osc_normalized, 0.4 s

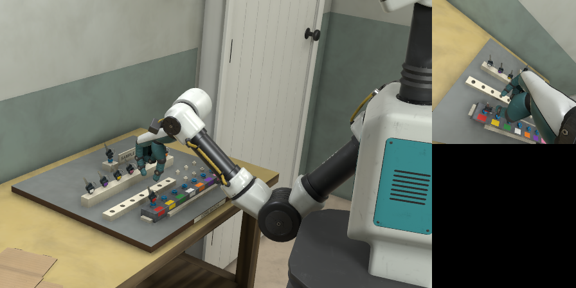R 558 -259 130, 0 0 -100, 93 -37 0, 13, tips 15 27 124, 15 66 125, 6 44 73, -10 41 65, -21 39 59. Base. Camera 79 1024 773, 23 -90 -38, -96 -28 9

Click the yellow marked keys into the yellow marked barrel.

[0.451, -0.315, 0.003, -0.003, 0.000, 0.094, 0.74, 0.000, 0.000, 0.000, 0.000, 0.000, 0.000, 0.000, 0.000, 0.000, 0.000, 0.000, 0.000, 0.000, 0.000, 0.000, 0.000, 0.000, 0.000]
